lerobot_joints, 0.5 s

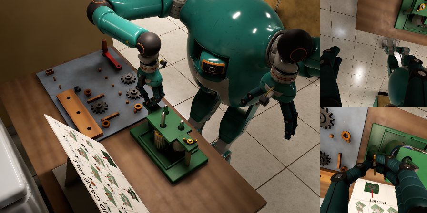R joints 108 46 -66 111 97 -96 -12, 414 -37 162, 0 0 -100, -18 98 0, 5, tips 0 -12 145, 12 10 146, -12 9 146. L joints -2 114 55 118 -55 104 -42, 324 332 306, 0 0 -100, 0 -100 0, 126, tips 0 75 145, 12 -74 147, -12 -74 147. Torso joints 426. Base. Camera 926 521 928, -49 -48 -73, -72 70 2
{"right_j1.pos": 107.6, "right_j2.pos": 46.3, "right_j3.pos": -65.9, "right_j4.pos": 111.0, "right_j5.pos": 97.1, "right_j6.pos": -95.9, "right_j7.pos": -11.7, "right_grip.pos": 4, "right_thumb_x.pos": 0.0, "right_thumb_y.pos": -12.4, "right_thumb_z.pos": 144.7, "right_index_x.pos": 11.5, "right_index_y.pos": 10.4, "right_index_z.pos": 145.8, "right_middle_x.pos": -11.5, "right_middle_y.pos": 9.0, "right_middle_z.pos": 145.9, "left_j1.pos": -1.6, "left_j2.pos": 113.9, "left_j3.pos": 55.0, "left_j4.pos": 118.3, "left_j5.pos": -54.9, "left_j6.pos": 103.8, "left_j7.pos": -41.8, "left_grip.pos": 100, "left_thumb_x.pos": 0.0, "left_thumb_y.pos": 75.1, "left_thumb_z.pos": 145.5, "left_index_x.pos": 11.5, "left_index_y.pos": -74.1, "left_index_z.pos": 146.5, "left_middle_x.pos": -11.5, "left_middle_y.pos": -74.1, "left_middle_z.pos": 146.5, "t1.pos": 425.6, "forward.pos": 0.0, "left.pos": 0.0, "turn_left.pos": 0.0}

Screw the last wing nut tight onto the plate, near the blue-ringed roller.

{"right_j1.pos": 109.2, "right_j2.pos": 46.8, "right_j3.pos": -67.5, "right_j4.pos": 111.1, "right_j5.pos": 98.3, "right_j6.pos": -94.4, "right_j7.pos": 14.9, "right_grip.pos": 0, "right_thumb_x.pos": 0.0, "right_thumb_y.pos": 16.5, "right_thumb_z.pos": 126.8, "right_index_x.pos": 11.5, "right_index_y.pos": -9.8, "right_index_z.pos": 135.8, "right_middle_x.pos": -11.5, "right_middle_y.pos": -15.0, "right_middle_z.pos": 133.3, "left_j1.pos": -1.5, "left_j2.pos": 113.9, "left_j3.pos": 55.1, "left_j4.pos": 118.3, "left_j5.pos": -54.9, "left_j6.pos": 103.9, "left_j7.pos": -41.8, "left_grip.pos": 100, "left_thumb_x.pos": 0.0, "left_thumb_y.pos": 75.1, "left_thumb_z.pos": 145.5, "left_index_x.pos": 11.5, "left_index_y.pos": -74.1, "left_index_z.pos": 146.5, "left_middle_x.pos": -11.5, "left_middle_y.pos": -74.1, "left_middle_z.pos": 146.5, "t1.pos": 425.2, "forward.pos": 0.0, "left.pos": 0.0, "turn_left.pos": 0.0}
